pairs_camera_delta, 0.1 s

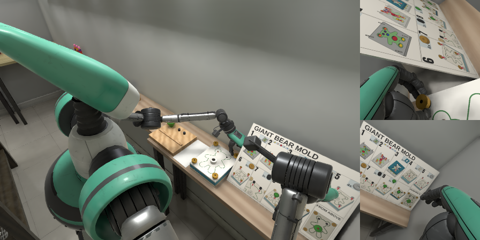R 263 191 466, 3 80 60, 83 -35 43, 96, tips 15 -12 123, 21 106 124, 4 106 125, -13 107 122, -28 104 102. L 280 173 989, 4 80 60, -85 -30 44, 23, tips 15 -27 125, 24 -65 125, 6 -66 125, -10 -43 56, -21 -42 51. Base. Camera 810, -3 -80 -60

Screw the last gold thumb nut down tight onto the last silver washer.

R: position x=+0 y=+0 z=+0 | L: position x=-1 y=+0 z=+1 rotation rx=-0.7 ry=-16.4 rz=-12.3 grip=+4 thumb thumb_x=+0 thumb_y=+2 thumb_z=+0 index index_x=+0 index_y=-2 index_z=+0 middle middle_x=+0 middle_y=-3 middle_z=+0 ring ring_x=+0 ring_y=+0 ring_z=+0 little little_x=+1 little_y=+1 little_z=+1
